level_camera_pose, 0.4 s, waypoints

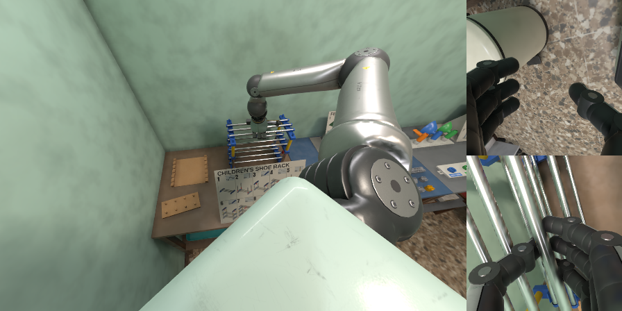R 142 567 595, 22 92 33, -12 36 -93, 1, tips 0 -7 144, 23 7 145, 0 12 147, -23 3 145. L -76 1091 -469, 2 91 -41, 25 39 88, 50, tips 0 34 145, 23 -33 147, 0 -33 147, -23 -33 147. Base. Head -41 52. Camera 1615, 0 78 62, 100 0 0
R535642399522592533488536407001t500500500i500500500m500500500r500500500 L481773133502591459525539588050t500500500i500500500m500500500r500500500 B500500500 E500500

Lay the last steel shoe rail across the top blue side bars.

R535642399521592533488536407004t500497501i500497499r500501499 L481773133503591459525539589050
